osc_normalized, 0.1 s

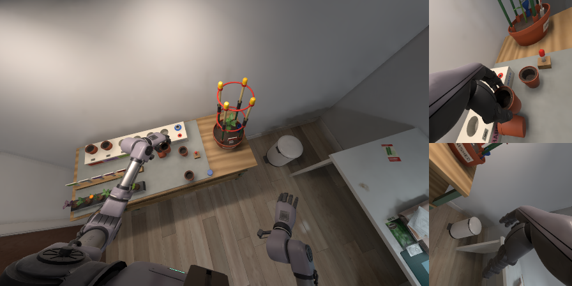R 281 -314 171, 24 -51 -83, 97 11 21, 96, tips 15 -12 123, 26 105 124, 5 106 125, -16 106 122, -40 102 103. L 459 378 132, 1 1 -100, -93 36 0, 51, tips 15 -11 125, 23 -77 125, 5 -77 125, -12 -41 58, -27 -39 53. Base. Camera 217 14 924, 39 9 -92, 23 -97 0

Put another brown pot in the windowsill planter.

[0.000, 0.000, 0.000, 0.000, 0.000, 0.000, -1.00, 0.000, 0.000, 0.000, 0.000, 0.000, 0.000, 0.000, 0.000, 0.000, 0.000, 0.000, 0.000, 0.000, 0.000, 0.000, -0.006, 0.116, 0.034, 0.001, -0.001, 0.066, 0.25, 0.000, 0.000, 0.000, 0.000, 0.000, 0.000, 0.000, 0.000, 0.000, 0.000, -0.003, -0.006, 0.000, 0.000, 0.000, 0.000, 0.000, 0.000]
